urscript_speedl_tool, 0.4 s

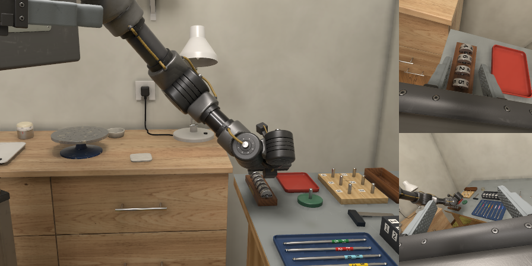R -144 -2 463, 76 7 65, 64 11 -76, 110. L 184 442 1144, -8 59 80, 100 0 9, 50. Camera 513, 0 28 96, 100 -1 0

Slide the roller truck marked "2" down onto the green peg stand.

speedl(in_tool([0.000, 0.000, 0.000, 0.00, 0.00, 0.00]), a=5) # right
rq_move(0) # right
speedl(in_tool([-0.050, 0.000, 0.043, -0.01, 0.05, 0.01]), a=5) # left
rq_move(139) # left
